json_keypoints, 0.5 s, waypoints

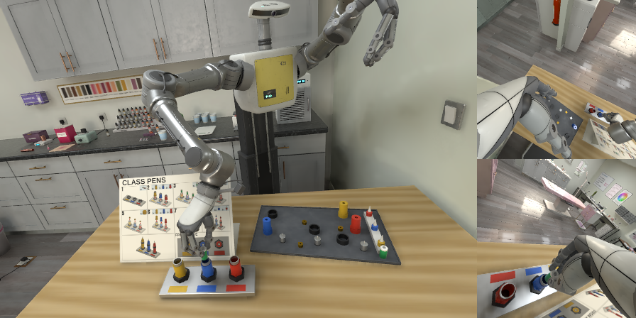R 596 -614 122, 0 0 -100, 28 -96 0, 10, tips 16 36 134, 26 61 136, 7 62 135, -11 47 60. L 693 -204 585, -42 -54 -73, -79 -17 59, 104, tips 9 10 133, 25 -112 135, 6 -113 135, -11 -113 131. Base. Camera 1109 -708 593, -83 38 -40, 46 88 -12
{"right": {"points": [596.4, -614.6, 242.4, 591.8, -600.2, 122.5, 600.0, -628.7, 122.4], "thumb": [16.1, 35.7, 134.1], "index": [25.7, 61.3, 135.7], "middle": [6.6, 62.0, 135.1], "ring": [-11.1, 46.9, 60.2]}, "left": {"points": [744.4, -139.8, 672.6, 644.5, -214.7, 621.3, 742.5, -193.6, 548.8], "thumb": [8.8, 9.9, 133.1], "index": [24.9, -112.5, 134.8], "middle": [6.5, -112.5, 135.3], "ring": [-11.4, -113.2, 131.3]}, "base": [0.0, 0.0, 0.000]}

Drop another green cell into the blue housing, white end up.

{"right": {"points": [595.3, -614.3, 240.2, 593.3, -604.0, 120.2, 598.8, -623.2, 120.1], "thumb": [15.6, 51.9, 128.1], "index": [23.8, 52.4, 132.6], "middle": [6.5, 55.4, 132.0], "ring": [-11.1, 46.3, 60.4]}, "left": {"points": [744.0, -139.0, 672.9, 644.0, -213.9, 621.7, 742.0, -192.9, 549.2]}}
